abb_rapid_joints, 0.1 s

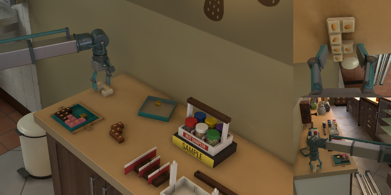R joints -66 93 161 161 0 -94 72, 368 712 28, 0 0 -100, -10 -99 0, 60. Torso joints 599. Base. Camera 1672 -304 1023, -59 60 -54, 70 71 2
MoveAbsJ [-65.9,93.5,160.6,160.6,0.1,-93.5,71.9], vmax, fine, tool0;
g_MoveTo 60.3;
Set_torso [598.6];
Set_base [0.0,0.0,0.0];

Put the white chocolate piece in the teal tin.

g_MoveTo 41.5;
